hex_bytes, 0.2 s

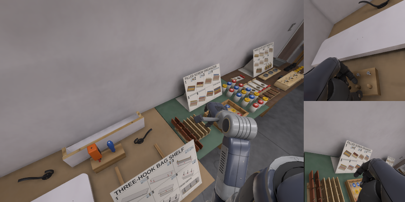R 258 487 373, 4 96 26, 14 -27 95, 42, tips 15 8 125, 15 86 126, 6 44 74, -10 40 66, -21 39 59. L -483 809 -150, 0 100 -1, 88 0 -48, 7, tips 15 -31 125, 15 -63 125, 6 -43 74, -10 -40 66, -21 -39 59. Base. Camera 1706, 0 71 70, 100 0 0

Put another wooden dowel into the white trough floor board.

800800800800800800916800800800800800800800800800800800800800800800803803808800800800EC0800800800800800800800800800800800800800800800800800800
